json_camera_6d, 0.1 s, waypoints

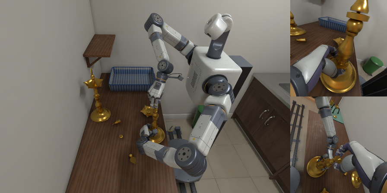R 69 46 914, -3 77 64, -50 54 -67, 25, tips 16 27 124, 24 65 125, 7 70 125, -10 43 56, -22 42 51. L 56 238 1070, 58 20 79, 54 63 -56, 40, tips 17 -19 124, 24 -77 125, 7 -70 125, -10 -43 56, -22 -42 51. Base. Camera 1721, 4 -76 -64
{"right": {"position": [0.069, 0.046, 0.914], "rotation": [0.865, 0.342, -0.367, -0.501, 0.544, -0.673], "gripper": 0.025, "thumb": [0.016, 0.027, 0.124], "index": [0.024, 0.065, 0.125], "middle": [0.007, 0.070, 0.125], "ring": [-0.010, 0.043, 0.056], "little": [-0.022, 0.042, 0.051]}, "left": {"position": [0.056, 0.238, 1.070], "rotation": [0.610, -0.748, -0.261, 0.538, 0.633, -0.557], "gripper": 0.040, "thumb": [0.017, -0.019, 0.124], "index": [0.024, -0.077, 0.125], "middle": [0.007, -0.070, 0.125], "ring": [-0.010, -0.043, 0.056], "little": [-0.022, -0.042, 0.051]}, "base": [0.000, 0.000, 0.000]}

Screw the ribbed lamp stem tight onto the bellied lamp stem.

{"right": {"position": [0.065, 0.046, 0.917], "rotation": [0.262, 0.635, -0.727, -0.964, 0.139, -0.226], "gripper": 0.009, "thumb": [0.015, 0.038, 0.121], "index": [0.022, 0.057, 0.123], "middle": [0.007, 0.061, 0.122], "ring": [-0.010, 0.042, 0.056], "little": [-0.021, 0.042, 0.051]}, "left": {"position": [0.055, 0.238, 1.071], "rotation": [0.603, -0.757, -0.252, 0.541, 0.620, -0.569], "gripper": 0.026, "thumb": [0.018, -0.051, 0.115], "index": [0.022, -0.058, 0.121], "middle": [0.005, -0.056, 0.120], "ring": [-0.010, -0.043, 0.056], "little": [-0.021, -0.041, 0.051]}, "base": [0.000, 0.000, 0.000]}
